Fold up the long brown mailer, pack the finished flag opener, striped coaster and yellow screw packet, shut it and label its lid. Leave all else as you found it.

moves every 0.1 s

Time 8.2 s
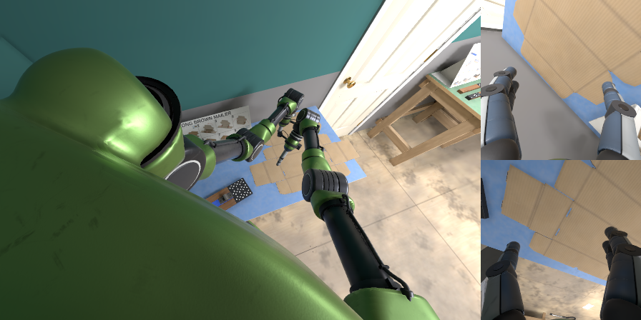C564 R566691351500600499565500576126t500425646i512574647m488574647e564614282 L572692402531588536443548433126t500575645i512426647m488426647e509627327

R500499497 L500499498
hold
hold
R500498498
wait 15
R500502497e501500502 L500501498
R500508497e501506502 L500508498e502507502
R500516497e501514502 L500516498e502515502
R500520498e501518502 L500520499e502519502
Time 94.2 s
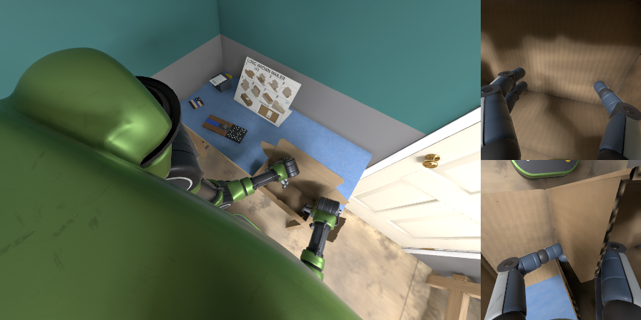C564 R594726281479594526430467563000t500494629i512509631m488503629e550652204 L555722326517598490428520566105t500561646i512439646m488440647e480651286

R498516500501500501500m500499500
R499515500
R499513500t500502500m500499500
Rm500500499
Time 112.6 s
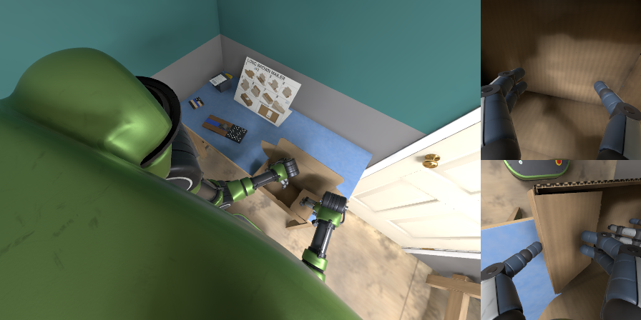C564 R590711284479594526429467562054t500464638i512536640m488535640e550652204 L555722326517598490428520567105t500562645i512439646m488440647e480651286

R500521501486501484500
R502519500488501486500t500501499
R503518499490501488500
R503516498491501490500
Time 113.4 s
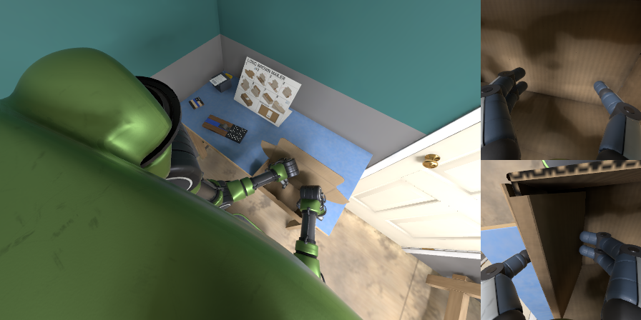C564 R592722282503600505426499567052t500466637i512535639m488535639e553652210 L555722326517598490428520567105t500561645i512439646m488440647e480651286

R503511498495500495500
R503510498496500495500t500501499i500499499m500499499 Lt500502501
R503509498
R503507497
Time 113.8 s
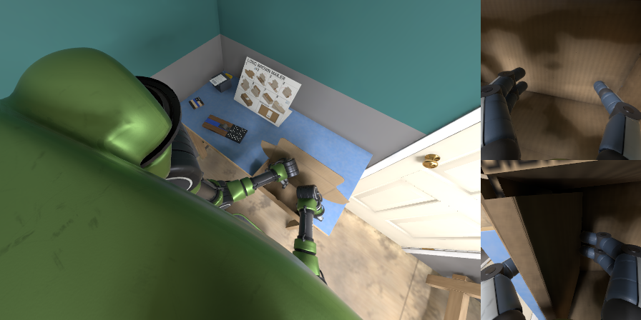C564 R593725281508600500426506567050t500467635i512535638m488534638e553652212 L555722326517598490428520567105t500561646i512439646m488440647e480651286

R503503497500500500500t500500499m500499499
R503499497i500499499 Lt500502500
R502496499500500501500t500501499i500498499
R501495500500500501500t500502499i500497499m500497499
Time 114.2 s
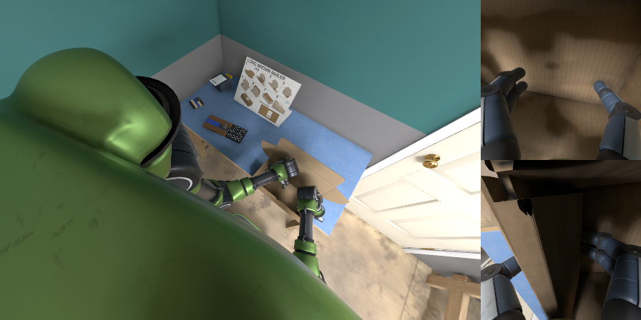C564 R594725280508600500426506567051t500467634i512535637m488535637e553652211 L555722326517598490428520567105t500561646i512439646m488440647e481651286

R501495500t500503499i500496499
R501495500t500503499i500495499m500496499
Ri500495498m500496498
Rt500503498i500495498m500495498
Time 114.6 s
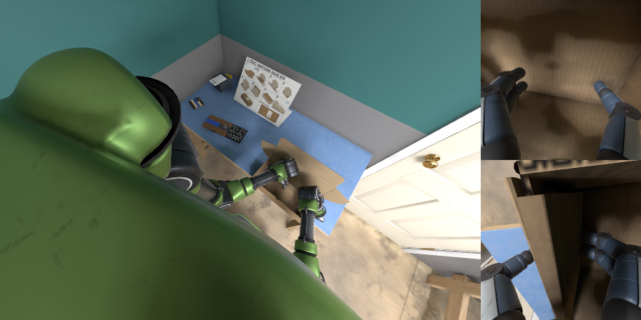C564 R594724280507600500426505567046t500470633i512534637m488534636e553652211 L555722326517598490428520567105t500561646i512439646m488440647e481651286

R500499501i500495498m500495498
Rt500503498i500494498m500495498 Lt500503500
Rt500508493i500489492m500489492
Ri500489492
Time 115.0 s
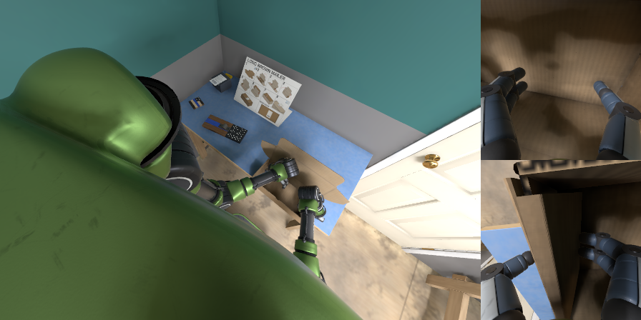C564 R594724280507600500426505567038t500475630i512530634m488530634e553652211 L555722326517598490428520567105t500561646i512439646m488440647e481651285

Rt500506495i500490494m500491494
Rt500507498i500489496m500490497 Lt500503499
Rm500490497
Rt500505499i500489497m500490497
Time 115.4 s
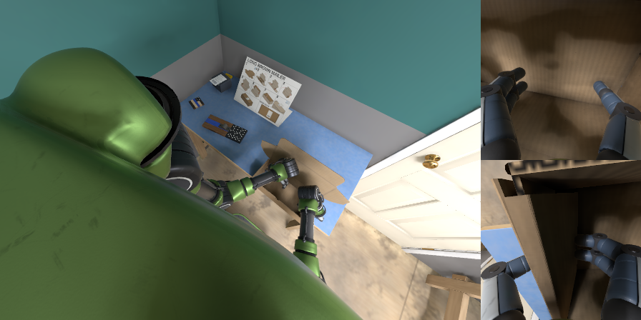C564 R594724280507600500426505567025t500483625i512526630m488525630e553652211 L555722326517598490428520567105t500561645i512439646m488440647e481651285

Rt500504498i500488496m500489496 Lt500504500
R502498498t500505498i500488496m500488496
R502497498t500506498i500487496m500488496
R502496498m500488496
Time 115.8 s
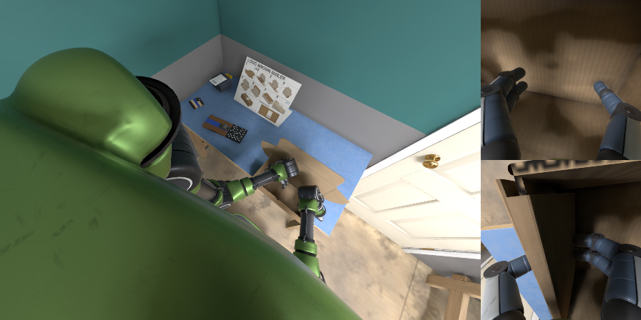C564 R594724280507600500426505567020t500485625i512523630m488522630e553652211 L555722326517598490428520567105t500561645i512439646m488440647e481651285

Rt500507497i500488496m500488496 Lt500504500
Rt500508496i500488495m500488496
Rt500509496i500488496 Lt500504500
Rt500509495i500489495m500489496
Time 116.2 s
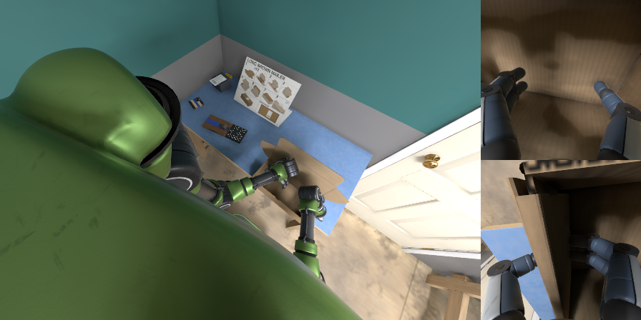C564 R594723280507600500426505567011t500488625i512517630m488517629e553652210 L555722326517598490428520566105t500561645i512439646m488440647e480651285

Rt500509495i500489496m500489496 Lt500504501
Rt500509495m500493498
R499499502i500492498m500492498
Rt500509495
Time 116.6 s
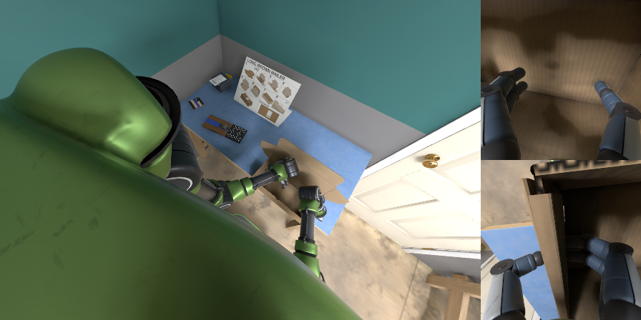C564 R594723280507600500426505567005t500491625i512513629m488512629e553652211 L555722326517598490428520567106t500563646i512439646m488440647e480651286

Ri500492497m500492497
R499501501503500504500t500507497i500494498m500494498
R500502501508500509500t500505498i500496499m500496499
R500504501512499514500t500504498i500497499m500497499 Lt500502500
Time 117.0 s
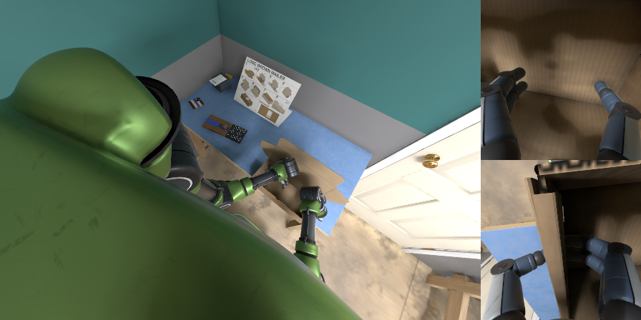C564 R594723280504600503426500567005t500490626i512512630m488512630e553652210 L555722326517598490428519567106t500562646i512439646m488440647e480651286

R500506501515499516500i500498499m500498499
R499508501516499518500t500502499 Lt500502499
R499509501516499518500t500501501i500498500m500498500
R499511501512499514500i500498500m500498500
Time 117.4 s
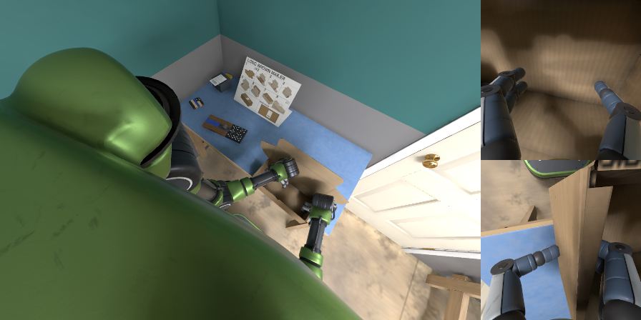C564 R594724280485597520427475564005t500491625i512513630m488513630e551652205 L555722326517598490428520567106t500562645i512439646m488440647e481651286

R499513501i500499500
R499515501504500504500t500502500i500498499
R499516500
R499519500t500501501i500496498m500496498 Lt500502501
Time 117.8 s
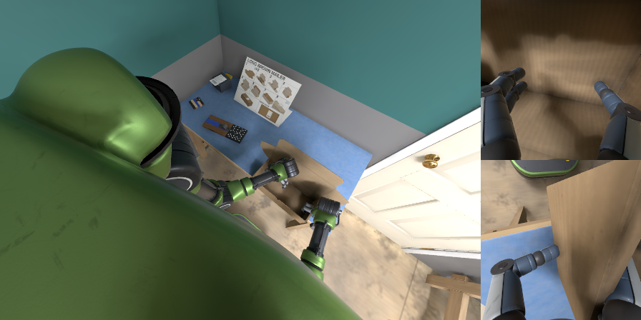C564 R595726281479594527429467562005t500491625i512513630m488513630e551652205 L556722326518598490428520567105t500562645i512439646m488440647e481651286

R499520499
R499520499m500497499
Rt500501501
hold
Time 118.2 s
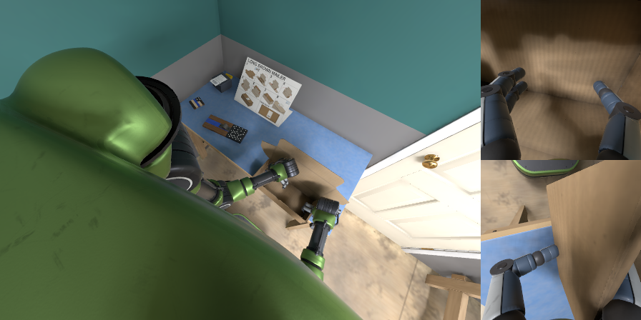C564 R596727281481595526429468563005t500490626i512512630m488512630e552652205 L556722327518598490429520567105t500561646i512439646m488440647e482651286

R499519499501499503500
R499518498 Lt500504500
R499518498
R499514498t500503500i500497499m500497499 L499510499
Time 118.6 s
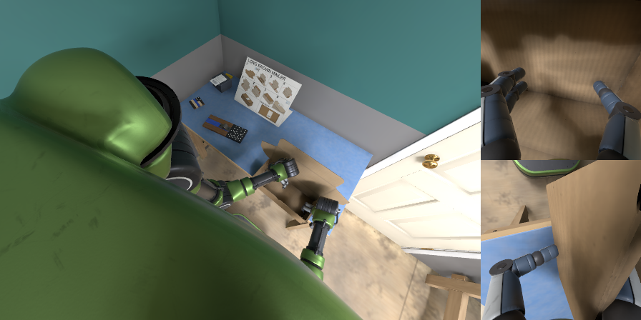C564 R595727281481595525429469563005t500489626i512512629m488511630e552652206 L556722327518598490429520567105t500561646i512439646m488440647e482651286

R499504498t500506498i500495497m500495497 L498507499
R498495499 L498505501t500504499
R497494505i500495498m500495497 L496505506t500504499
R495495513 L494505513
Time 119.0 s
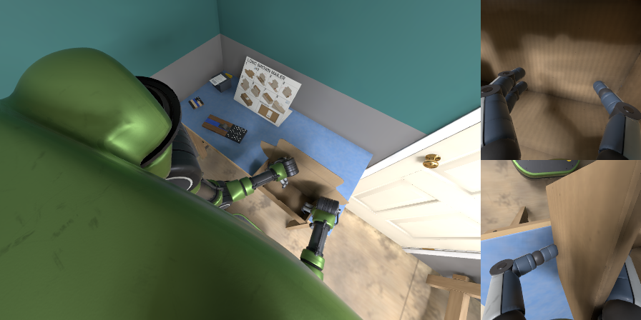C564 R593726281480595525429468562005t500489627i512511630m488511630e550652204 L554722327518598489428521566104t500561646i512439646m488440647e479651285

R493496522 L491505522497499497500t500505499
R491497530501499502500 L489505529
R490497536502498502500 L487505535
R490498540t500508496m500496498 L486505538
